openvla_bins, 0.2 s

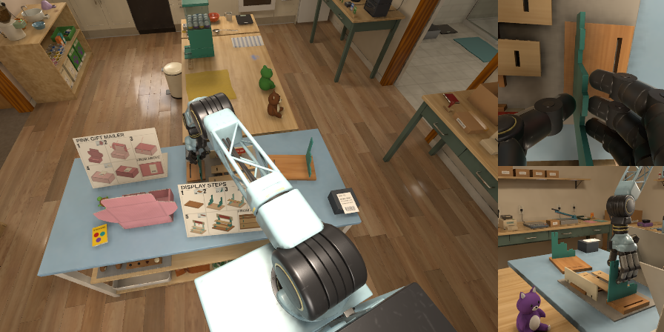R -288 -51 1390, -7 61 79, -98 9 -16, 11, tips 0 -18 175, 30 17 177, 0 17 177, -30 16 177. Camera 1213, 0 -59 -81

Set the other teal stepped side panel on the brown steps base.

128 133 135 128 128 128 27 128 128 128 128 128 128 128 128 128 128 128 128
